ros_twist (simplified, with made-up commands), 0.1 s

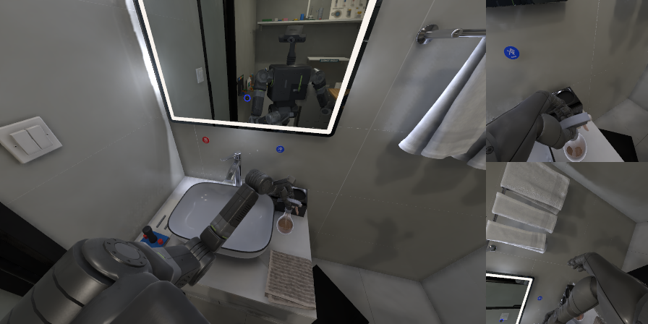R 385 -363 1126, 41 91 9, 85 -35 -39, 96, tips 15 -12 123, 21 106 124, 4 106 125, -13 107 122, -28 104 102. L 546 154 899, 10 -48 -87, -98 -19 0, 10, tips 15 -32 124, 24 -57 125, 6 -57 126, -10 -40 59, -21 -40 54. Base. Head 35 36. Camera 70 50 1440, 65 47 -60, 58 -82 -1

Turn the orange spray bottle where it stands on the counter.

right_twist: {linear: {x: 0.000, y: 0.000, z: 0.000}, angular: {x: 0.00, y: 0.00, z: 0.00}}
right_gripper: {position: 0.096}
right_thumb: {thumb_x: 0.000, thumb_y: 0.000, thumb_z: 0.000}
right_index: {index_x: 0.000, index_y: 0.000, index_z: 0.000}
right_middle: {middle_x: 0.000, middle_y: 0.000, middle_z: 0.000}
right_ring: {ring_x: 0.000, ring_y: 0.000, ring_z: 0.000}
right_little: {little_x: 0.000, little_y: 0.000, little_z: 0.000}
left_twist: {linear: {x: 0.000, y: 0.000, z: 0.005}, angular: {x: 0.05, y: 0.03, z: 1.46}}
left_gripper: {position: 0.000}
left_thumb: {thumb_x: 0.000, thumb_y: 0.000, thumb_z: 0.000}
left_index: {index_x: 0.000, index_y: 0.000, index_z: 0.000}
left_middle: {middle_x: 0.000, middle_y: 0.000, middle_z: 0.000}
left_ring: {ring_x: 0.000, ring_y: 0.000, ring_z: 0.000}
left_little: {little_x: 0.000, little_y: 0.000, little_z: 0.000}
cmd_vel: {linear: {x: 0.000, y: 0.000}, angular: {z: 0.00}}
head: {pan: 0.00, tilt: 0.00}
